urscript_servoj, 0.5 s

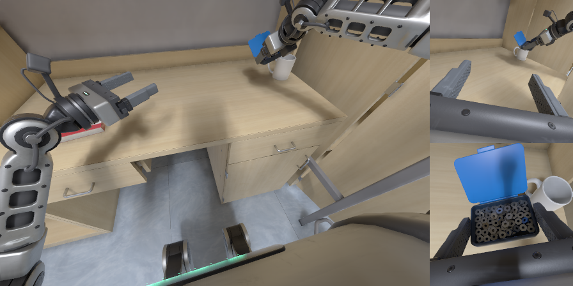R joints 108 55 -105 86 -115 56 25, 639 -359 150, 73 -13 -67, 13 -94 32, 92. L joints 20 27 -12 125 -115 45 -17, 483 81 172, 64 -77 0, -77 -64 -1, 88. Torso joints 240. Camera 114 -18 348, 62 -15 -77, -24 -97 0
servoj([1.8792, 0.9671, -1.8299, 1.5039, -2.0067, 0.9737, 0.4367]) # right
rq_move(42) # right
servoj([0.3405, 0.4683, -0.2071, 2.1795, -2.0103, 0.7848, -0.3036]) # left
rq_move(51) # left
set_torso([0.240])

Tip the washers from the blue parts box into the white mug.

servoj([1.8744, 0.9632, -1.8346, 1.4544, -2.0192, 0.9774, 0.4166]) # right
rq_move(66) # right
servoj([0.3427, 0.4681, -0.2068, 2.1804, -2.0115, 0.7871, -0.3005]) # left
set_torso([0.239])
